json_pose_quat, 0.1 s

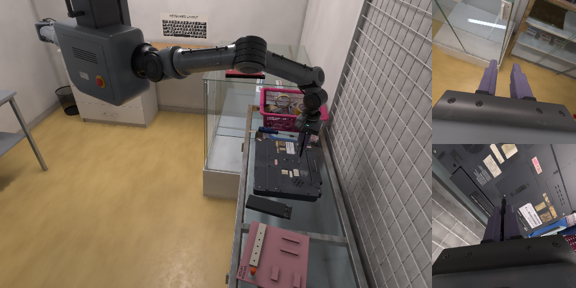R 294 -756 1086, 0 0 -100, 0 100 0, 9. L 477 259 1164, 43 -61 -67, -82 -57 0, 26. Base. Camera -663 -917 1758, 68 42 -60, 53 -84 2
{"right": {"position": [0.294, -0.756, 1.086], "rotation": [0.001, -0.002, -1.000, 0.002], "gripper": 0.009}, "left": {"position": [0.477, 0.259, 1.164], "rotation": [0.189, 0.809, -0.422, 0.362], "gripper": 0.026}, "base": [0.000, 0.000, 0.000]}

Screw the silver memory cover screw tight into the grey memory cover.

{"right": {"position": [0.294, -0.756, 1.084], "rotation": [0.002, -0.242, -0.970, 0.002], "gripper": 0.000}}
